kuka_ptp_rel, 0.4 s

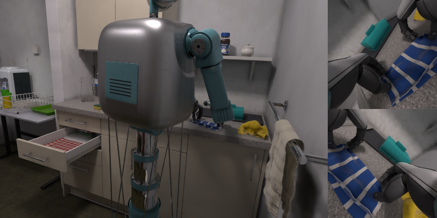R joints 18 14 -24 89 7 -62 21, 509 -179 316, 2 1 -100, 100 7 3, 32, tips 15 23 124, 21 70 125, 4 71 125. L joints 55 7 -85 68 21 -55 64, 523 -14 316, 3 0 -100, -97 24 -3, 33, tips 15 -23 124, 21 -71 125, 4 -71 125. Torso joints 483. Base. Camera -700 -571 706, 80 55 -25, 57 -82 5

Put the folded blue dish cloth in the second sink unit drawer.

R: PTP_REL {A1 1.70, A2 2.55, A3 0.00, A4 5.95, A5 5.90, A6 -5.32, A7 -4.46}
L: PTP_REL {A1 2.82, A2 3.40, A3 0.93, A4 8.10, A5 4.35, A6 -2.82, A7 -4.94}
L: GRIP(32.5)
